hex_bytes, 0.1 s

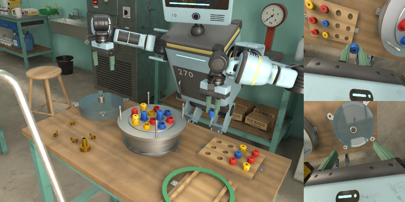R -238 426 1294, 0 100 0, -79 0 62, 110. L 254 505 965, 0 100 0, -80 0 61, 25. Base. Camera 1522, 1 43 90, 100 -1 0

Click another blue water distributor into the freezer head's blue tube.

80080080080080080000084C901767800800800DC4800800800
